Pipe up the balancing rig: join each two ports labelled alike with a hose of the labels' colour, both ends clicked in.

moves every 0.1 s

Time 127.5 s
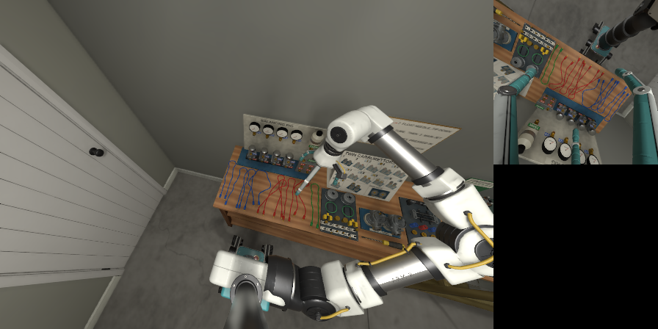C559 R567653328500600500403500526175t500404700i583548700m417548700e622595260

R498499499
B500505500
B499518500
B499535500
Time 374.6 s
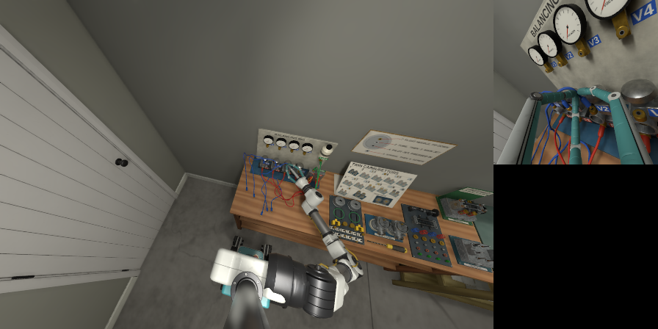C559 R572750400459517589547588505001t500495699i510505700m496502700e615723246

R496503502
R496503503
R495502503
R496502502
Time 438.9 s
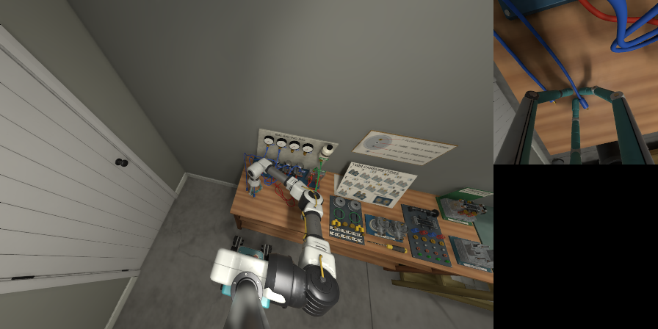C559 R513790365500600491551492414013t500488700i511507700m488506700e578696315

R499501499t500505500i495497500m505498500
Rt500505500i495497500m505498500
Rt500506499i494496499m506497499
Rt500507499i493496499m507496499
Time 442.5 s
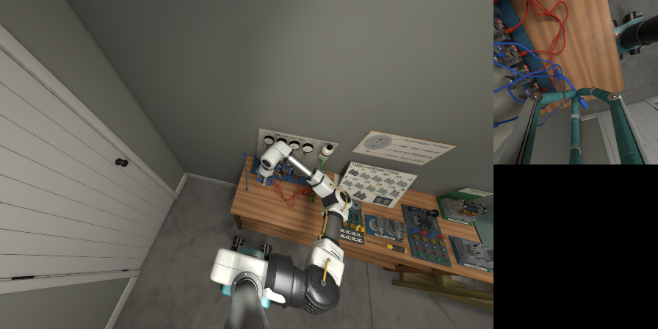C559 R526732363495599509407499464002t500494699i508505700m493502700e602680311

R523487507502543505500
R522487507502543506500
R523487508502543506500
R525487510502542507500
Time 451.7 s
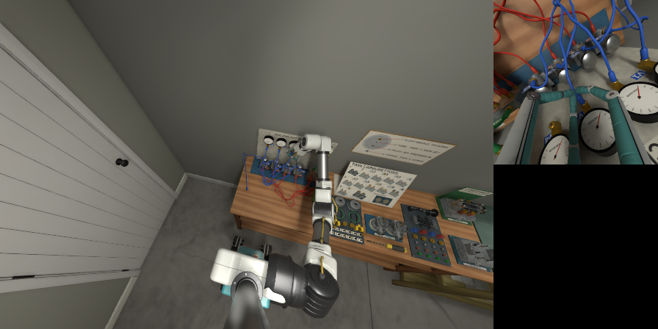C559 R579735412493594534480465592004t500491699i510499700m495496698e593702306

R501496512m532488482
hold
hold
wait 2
R500497505
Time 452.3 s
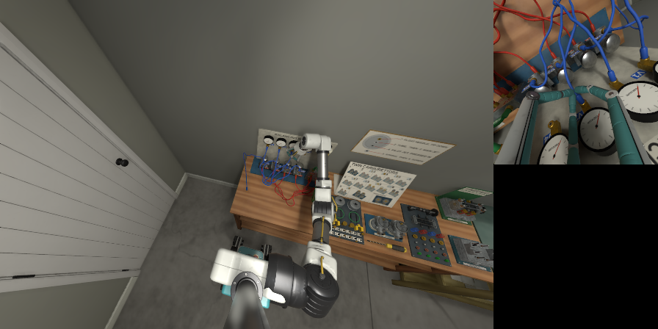C559 R579735413493594534480466592006t500490699i510497700m496495698e593701307

R499498500
R498499495
R497499492i462486480m531488483
R497499493t500522492i471491486m522493489
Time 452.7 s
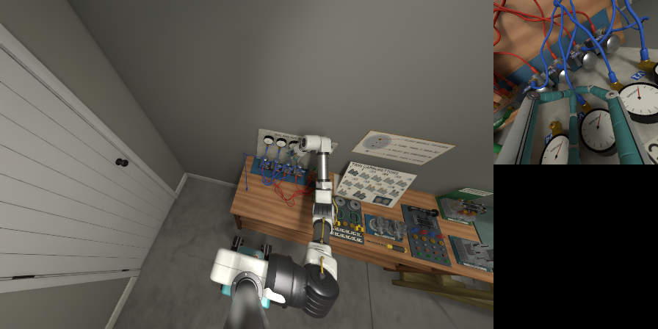C559 R578735411493594535480465591004t500491699i510499700m496496698e594703304

R498499495t500504498i490501495m504504497e500507495
R498499496t500491501i503507499m491510501
Rt500488502i505508500m489511502
R498496496t500487502i505508500m489510502
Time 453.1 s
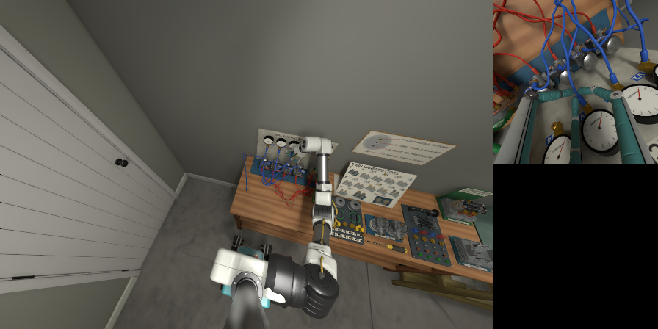C559 R578735409493593536480464591015t500485699i513507699m488506699e594705302

R498492493t500495501i503503501m496503501
R497485487t500501500i501500500
R495478480t500502500m501499500
R492472472500498499500
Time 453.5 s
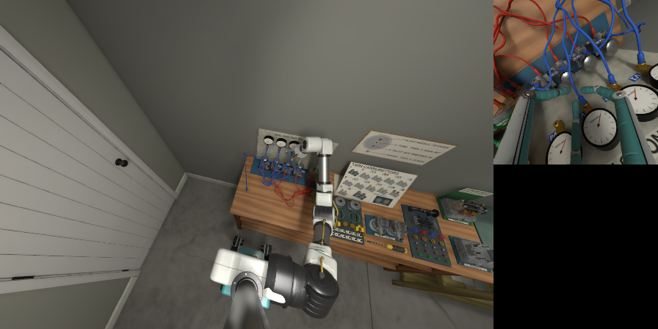C559 R577732406493593536480464591024t500482700i516509700m484509700e595706300

R488469466499495498500
R483471464499489496500
R478476466498483493500
R475484472498476491500m501500500e513490498
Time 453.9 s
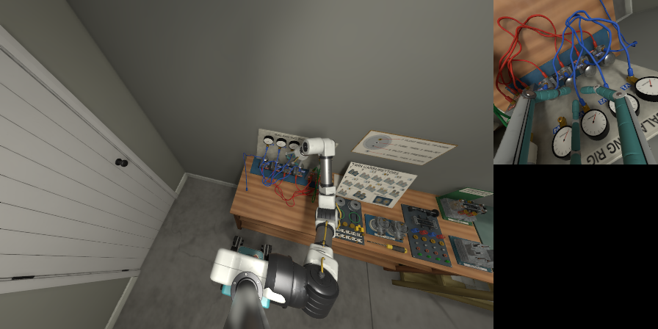C559 R573723395493594535471465589023t500482700i516509699m484509700e598706298

R472491479498470489500e514484502
R470497485497465488500e517478504
R470501489497462487500e515475507
R469502491497460487500e514472509
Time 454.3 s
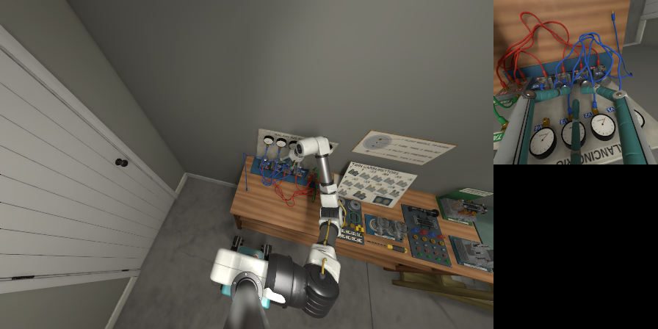C559 R564722389494595530438473573023t500482700i516509699m485509700e602700300

R469503492497459488500e511471510
R468503492497459488500e511468510
R469503492497459489500e506470512
R469503492497459489500e505469512
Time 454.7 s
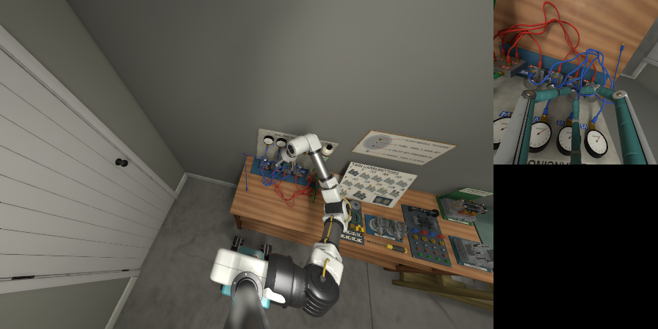C559 R555723387496597525409486539023t500482700i516509699m485509700e605690303

R469503492497459490500e499475513
R469503492496459491500
R469504492496459491500
R468504492496459492500
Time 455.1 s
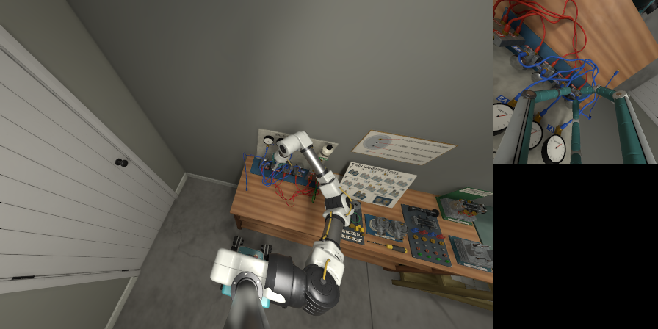C559 R547724384496598520400496501023t500482700i516509699m485509700e604683308

R468503492497458492500
R468502492497458493500e489482514
R469503492496458493500e489480514
R469503492496458494500
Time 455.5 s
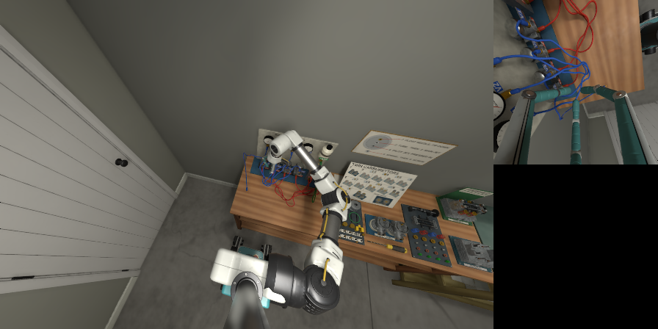C559 R536726382497599514413504452023t500482700i516509699m485509700e600678312

R469504492496458494500
R469504492496458495500
R469503493496458495500
R469503492496458496500
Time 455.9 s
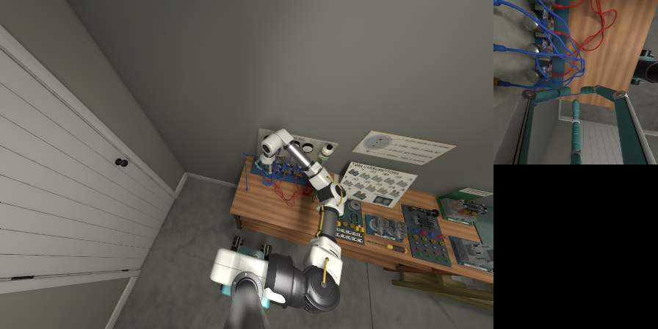C559 R527727379498600508444506418023t500482700i516509699m485509700e594675317

R469503492496458497500
R468503492496458498500
R469505492495458498500
R470510493495460498500
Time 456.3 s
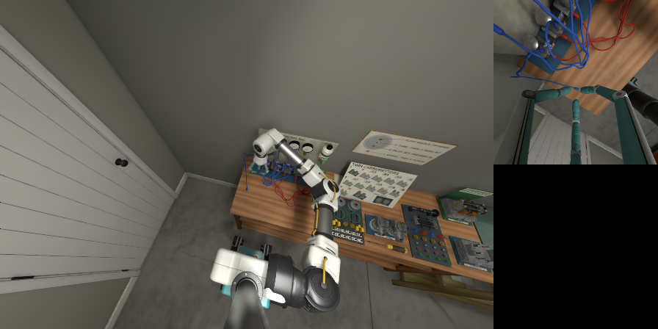C559 R518729376499600503487502401023t500482700i516509699m485509700e587673320

R472516493496462499500
R475526494496466500500
R477537494497469500500
R480550494497473500500
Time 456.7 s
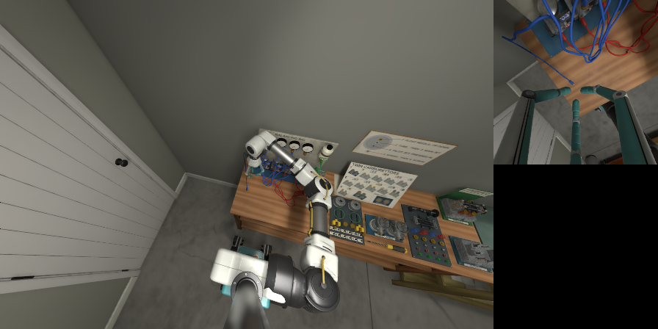C559 R510736374500600497526497403023t500482700i516509699m485509700e580674323

R483560495498477500500
R485566496498480501500
R486567496498482501500
R488561496498485501500
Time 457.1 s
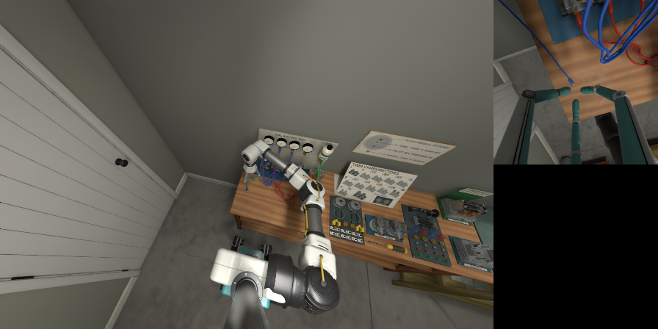C559 R505756373501600494548495413023t500482700i516509699m485509700e575683322

R490551497499487500500
R492539497499491500500
R494526498500493500500
R496515498
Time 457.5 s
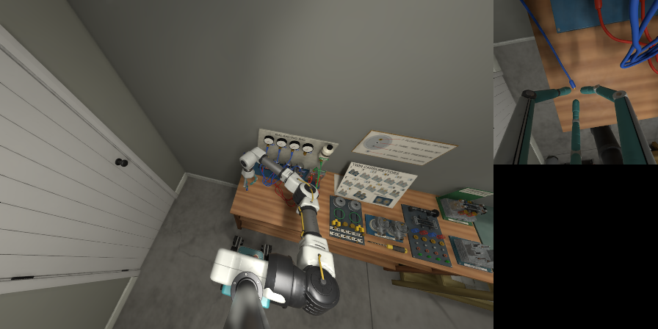C559 R503770372501600493558493419023t500482700i516509699m485509700e570689321

R498506499
hold
hold
hold
R498504501500502500500
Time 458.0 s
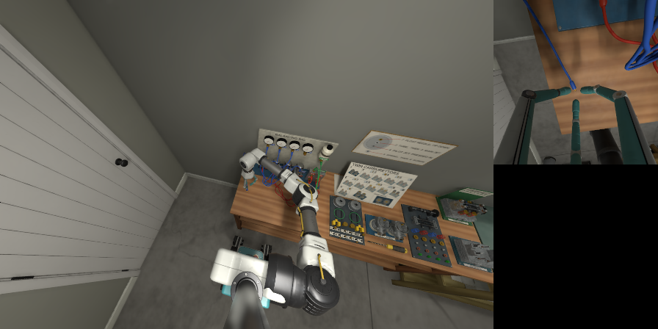C559 R503772372501600493560494420023t500482700i516509699m485509700e570689320

R497510504499503500500
R494520509499506500500
R492527513498508500500
R490532515499509500500
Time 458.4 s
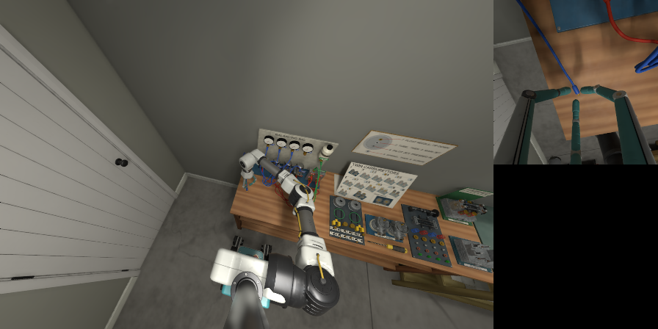C559 R501777374501600492556493417023t500482700i516509699m485509700e566691320

R491533514499509500500
R494529509
R497524504500504500500
R499516501
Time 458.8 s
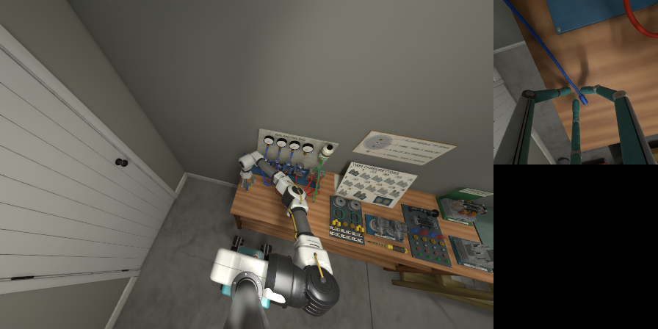C559 R500788378500599490549491413023t500482700i516509699m485509700e558694320

R501511499t500504500i498499500m503498500
R500506499t500506500i496498500m504497500
R500503499t500506500i496498500m505497500
Rt500506500i496498500m505497500
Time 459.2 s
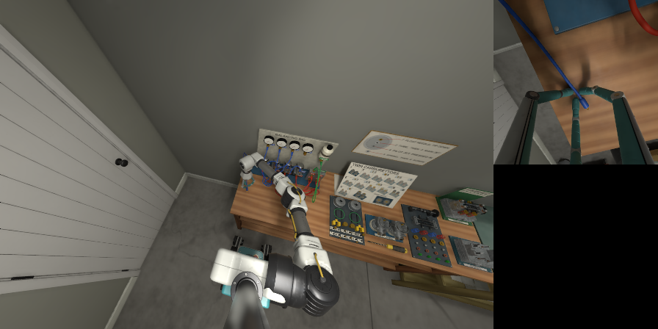C559 R500790378500600490548492413013t500488700i512507699m489506700e557695320

Rt500505500i496498500m505497500
Rt500506500i496497500m505497500
Rt500506500i495497500m505497500
Rt500506499i495496499m506497499
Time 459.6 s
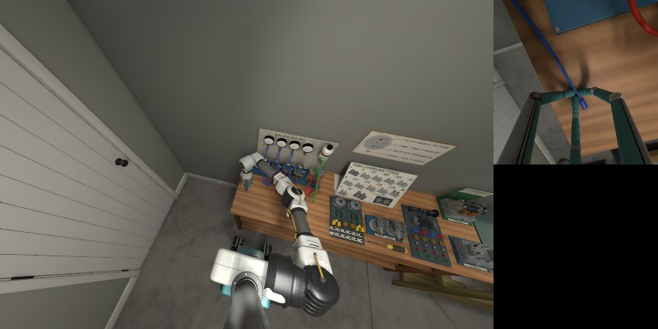C559 R500790378499600491548492413006t500492700i510507701m493504700e557695320

R500502498t500507499i494495499m507497499
Rt500508499i497497499m507497499
R500501498t500503499m507496499
R500499498t500508497i491493496m509495496
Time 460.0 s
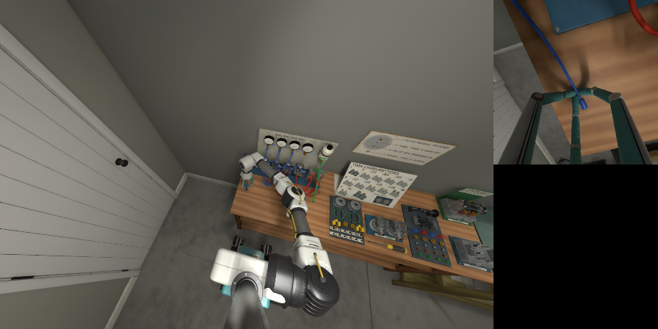C559 R500790378499600491548492413004t500494701i511507701m495503701e557695320

R500495498t500514494i482488492m517491492
R500487499t500520491i475485488m524487487
R499480499t500520491i474485488m525486487
R499478499t500519492
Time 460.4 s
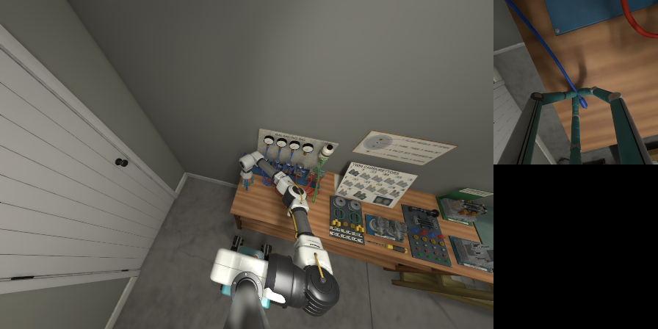C559 R500786378500600491548492413001t500496699i510506700m495502701e559694320

R499482499
hold
hold
R499497499
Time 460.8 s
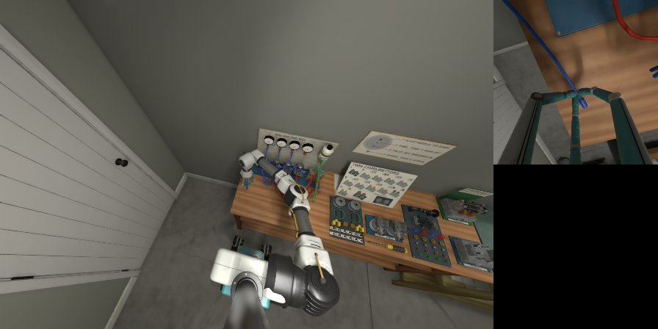C559 R500783378500600490548492413001t500496699i510506701m495502701e560692321

hold
hold
hold
hold
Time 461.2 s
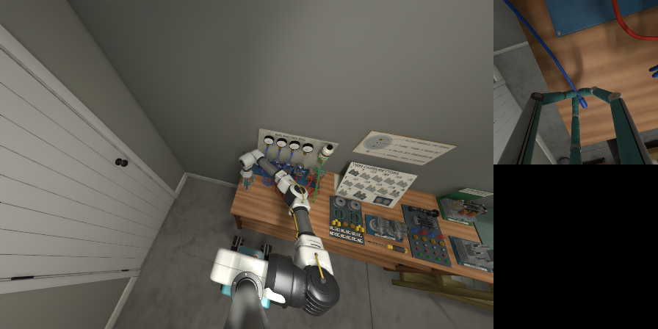C559 R500783378500600490548492413001t500496699i510506701m495502701e560692321

hold
hold
R499494498500503500500e502502498
R499488497501507500500t500524489i467481483m532482482
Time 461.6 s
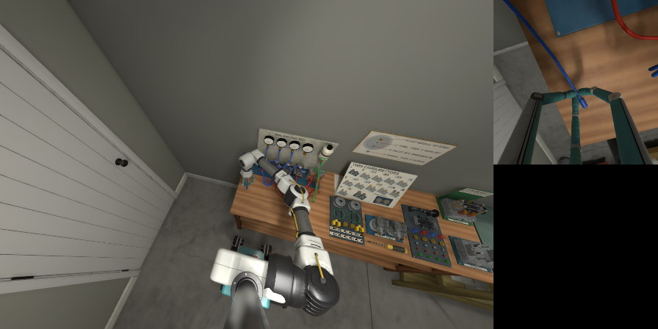C559 R500782378499600490547492412001t500496699i510506700m495502701e560692321

R500477495502513499500t500526489i465480482m533481481
R501467493502519499500t500526488m534481480
R502454490503526499500i465479481
R503444488503533499500
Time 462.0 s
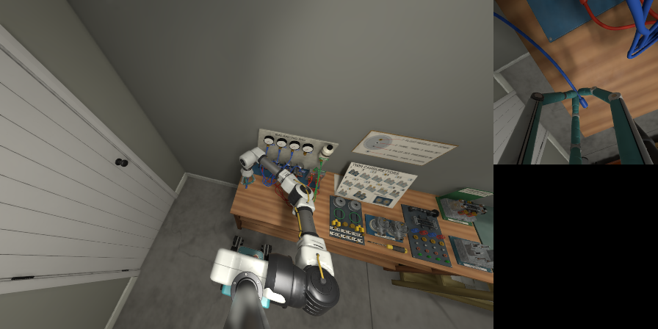C559 R500774376499600493532494405001t500496699i510506700m495502701e566691320

R503436486503538499500
R504432486503540500500
R506434486503541501500
R509438488503542501500
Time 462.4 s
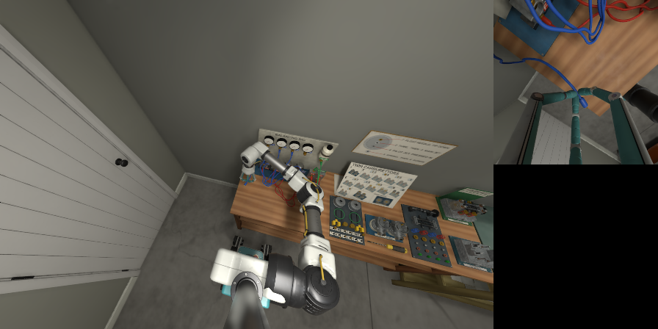C559 R502754373497600498490498400001t500496699i510506700m495502701e575686321

R514447490502542501500e523491496
R519456492502542502500
R525467495502542503500
R531475497502542503500
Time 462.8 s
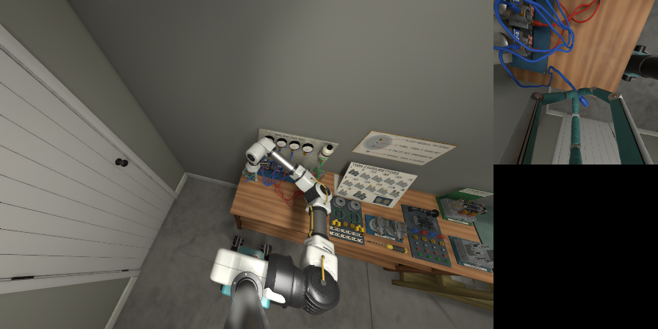C559 R508738370494600504442500418001t500496699i510506700m495502701e584683319

R535481499502542503500
R537484500501542504500
R537486500501542505500
R537487500501542505500
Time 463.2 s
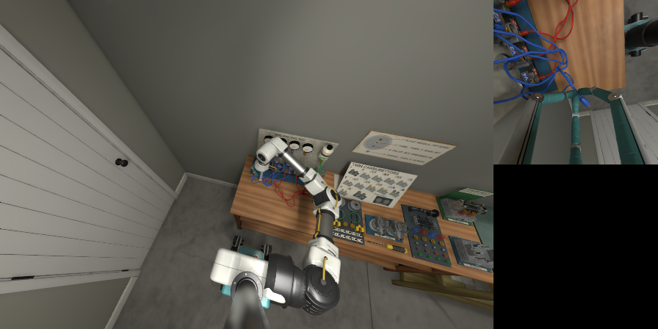C559 R520733371492599509412497452000t500496699i510506700m495502701e593684314

R537487500501542506500
R537486500501542506500
R537486500501542507500
R538486501500541507500
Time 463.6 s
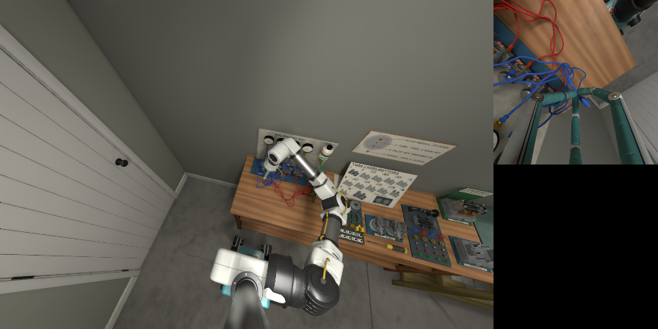C559 R532729372490598514401490496000t500496699i510505700m495502701e602686308

R540488502500540507500
R542489503500539508500
R547492505500538508500
R552494508500536508500
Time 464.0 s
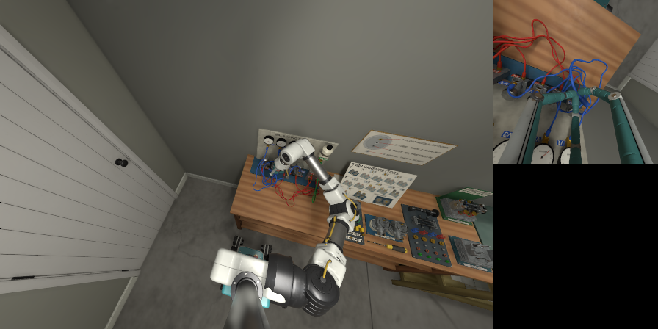C559 R546726373488598519409482538000t500496699i510505700m495502701e610687301

R558498512500534508500
R563501514500532508500
R567503516500531508500
R569505517500530508500
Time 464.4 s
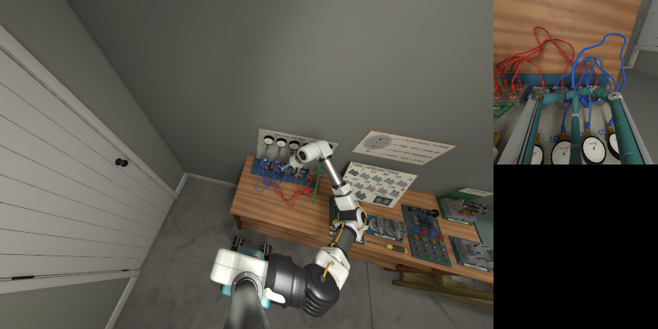C559 R566726378487596523430474567000t500496699i510505700m495502701e618688292

R569505518500529508500
R567506518500528508500
R560508519500526507500
R551510520500523507500
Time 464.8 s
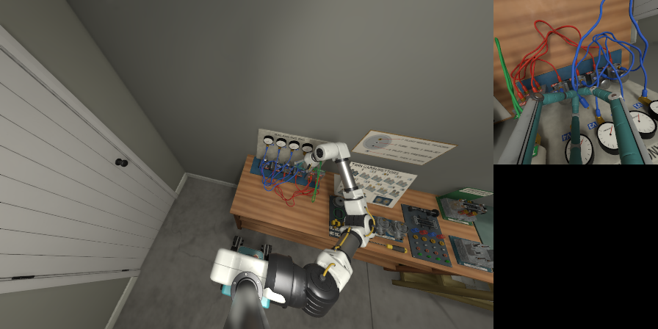C559 R584728384485595526453470583000t500496699i510505700m495502701e623688286

R539512521500519506500
R528515521499515505500
R517514519500511503500
R509513517500508502500
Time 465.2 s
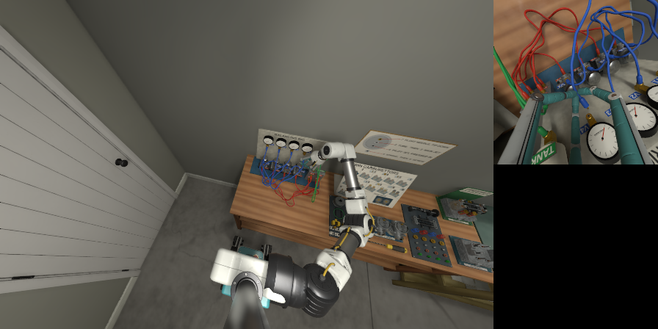C559 R595733392484595528472468591000t500496699i510505700m495502701e622689286

R504510512500506501500
R502507508
R500504504
hold
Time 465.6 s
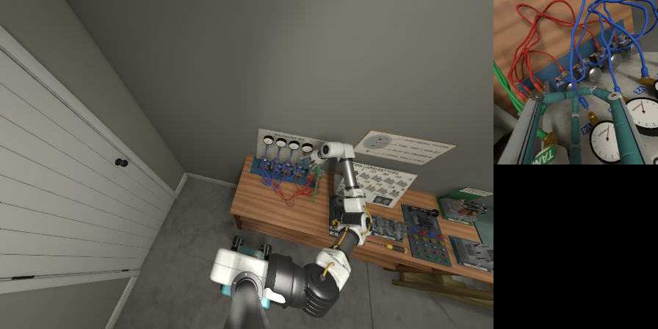C559 R597736395485595529477468592000t500496699i510505700m495502701e620689288

hold
hold
R500498502
R502497505
R503497509
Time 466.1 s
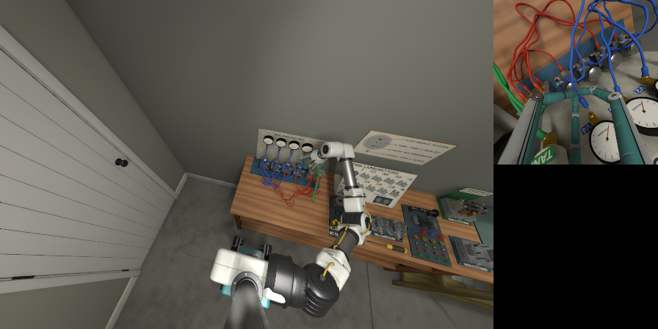C559 R597736396485595529477468592000t500496699i510505700m495502701e620689289

R504497510
R503498509
R502499507
R501501505
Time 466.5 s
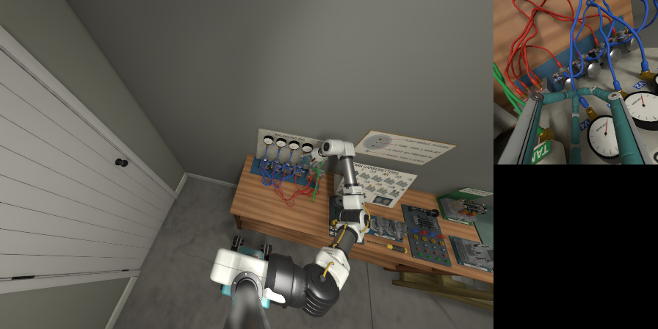C559 R599736399485595529477468592000t500496699i510505700m495502701e619688291

R500501504
R500502503
R500502503
R500502503
